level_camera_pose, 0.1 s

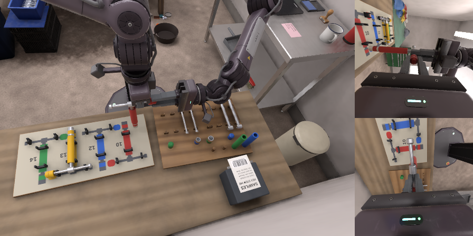R -57 504 323, 1 100 0, -23 0 97, 7. L -12 505 333, -97 0 -24, 0 -100 -1, 20. Base. Camera 1522, 10 87 48, 99 -11 0
R486626331501600500477500597007 L497626333403500476500400499020 B500500500

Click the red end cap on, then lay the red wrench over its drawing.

R485626330500600500477500597000 L497626333403500476500400500000
